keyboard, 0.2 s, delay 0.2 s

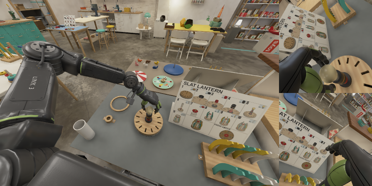R 422 218 133, 1 100 1, 53 -1 85, 96, tips 15 -12 123, 21 106 124, 4 106 125, -13 107 122, -28 104 102. L 61 457 311, 1 100 1, -99 1 15, 51, tips 15 -14 124, 24 -79 126, 7 -80 126, -10 -40 66, -21 -39 59. Base. Head 17 46. Camera 1415, 0 72 70, 100 0 0

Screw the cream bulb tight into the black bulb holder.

R> d1 s1 L> s1 q7
